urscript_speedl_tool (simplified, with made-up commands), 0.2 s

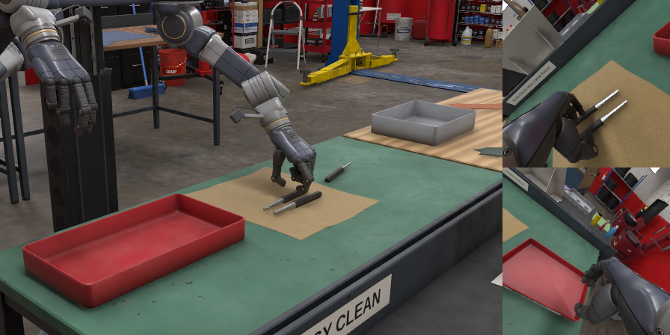R -301 276 1057, 0 100 0, 72 0 -70, 40, tips 15 19 124, 23 74 125, 6 74 125, -10 40 66, -21 39 59. L 93 494 1320, 0 100 0, -72 0 70, 19, tips 17 -23 106, 17 -71 108, 6 -44 74, -10 -40 66, -21 -39 59. Base. Camera 520, 0 32 95, 100 -1 0

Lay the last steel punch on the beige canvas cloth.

right: speedl(in_tool([0.000, 0.000, 0.000, 0.00, 0.00, 0.00]), a=5)
right: rq_move(149)
right: set_thumb([0.000, 0.000, 0.000])
right: set_index([0.000, 0.000, 0.000])
right: set_middle([0.000, 0.000, 0.000])
right: set_ring([0.000, 0.000, 0.000])
right: set_little([0.000, 0.000, 0.000])
left: speedl(in_tool([-0.093, 0.016, -0.114, 0.00, 0.00, -0.10]), a=5)
left: rq_move(204)
left: set_thumb([0.000, 0.000, 0.000])
left: set_index([0.000, 0.000, 0.000])
left: set_middle([0.000, 0.000, 0.000])
left: set_ring([0.000, 0.000, 0.000])
left: set_little([0.000, 0.000, 0.000])
set_base([0.000, 0.000, 0.00])
